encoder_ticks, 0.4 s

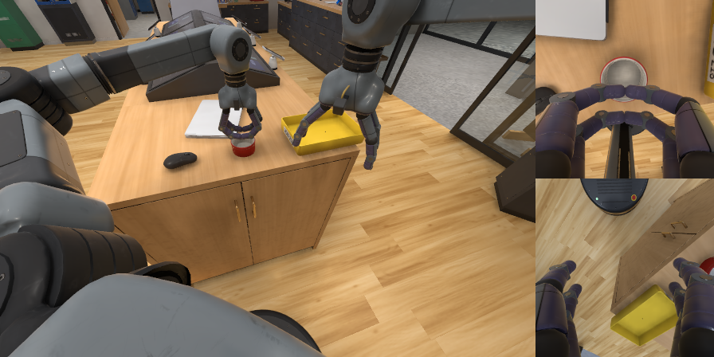R joints 133 15 -120 87 -47 80 147, 530 76 183, 0 0 -100, 0 100 0, 151, tips 22 -87 176, 22 87 176, -22 87 176, -22 -87 176. L joints 113 74 -109 95 -83 93 -40, 576 382 80, 0 0 -100, 50 -87 0, 0, tips 22 9 156, 22 -8 156, -22 -8 155, -22 7 155. Torso joints 594. Camera 120 37 484, 59 32 -74, 47 -88 0
3563,2222,684,3038,1511,2959,3715,151,22,-87,176,22,87,176,-22,87,176,-22,-87,176,3339,2885,813,3128,1099,3111,1596,0,22,9,156,22,-8,156,-22,-8,155,-22,7,155,594

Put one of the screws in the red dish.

3564,2223,684,3039,1511,2959,3716,151,22,-87,176,22,87,176,-22,87,176,-22,-87,176,3307,2871,806,3095,1091,3075,1575,0,22,5,154,22,-3,153,-22,-3,153,-22,3,153,594
